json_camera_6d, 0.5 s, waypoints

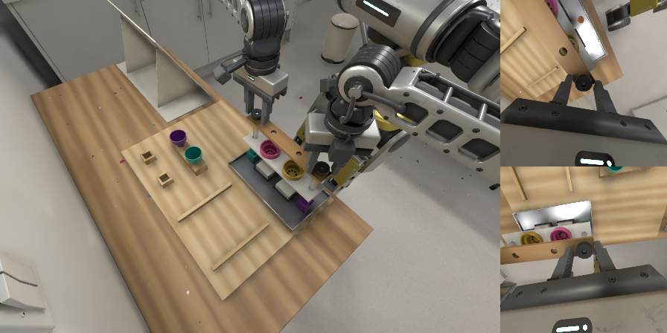R 17 -126 564, -2 56 83, -71 -59 39, 40. L 146 1 481, -3 56 83, 100 9 -3, 40. Base. Camera 1398, 3 -56 -83
{"right": {"position": [0.017, -0.126, 0.564], "rotation": [-0.705, 0.576, -0.413, -0.709, -0.591, 0.385], "gripper": 0.040}, "left": {"position": [0.146, 0.001, 0.481], "rotation": [0.090, -0.823, 0.560, 0.996, 0.089, -0.028], "gripper": 0.040}, "base": [0.000, 0.000, 0.000]}

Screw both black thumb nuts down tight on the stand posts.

{"right": {"position": [0.016, -0.126, 0.565], "rotation": [-0.118, 0.818, -0.562, -0.993, -0.114, 0.043], "gripper": 0.024}, "left": {"position": [0.146, 0.001, 0.482], "rotation": [-0.546, -0.702, 0.457, 0.838, -0.441, 0.323], "gripper": 0.024}, "base": [0.000, 0.000, 0.000]}
